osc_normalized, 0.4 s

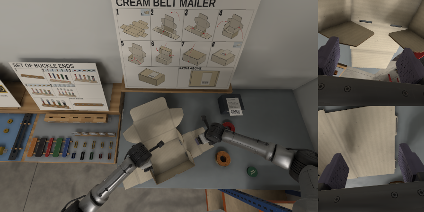R 305 -291 31, -1 3 -100, 28 -96 -3, 83. L 238 60 111, -7 -2 -100, -96 -27 8, 94. Base. Head -8 69. Camera 215 -8 887, 36 -5 -93, -14 -99 0

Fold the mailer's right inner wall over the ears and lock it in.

[0.000, 0.000, 0.000, 0.000, 0.000, 0.000, -0.76, -0.060, -0.019, -0.060, -0.001, -0.012, 0.000, -1.00, 0.000, 0.000, 0.000, 0.000, 0.000]
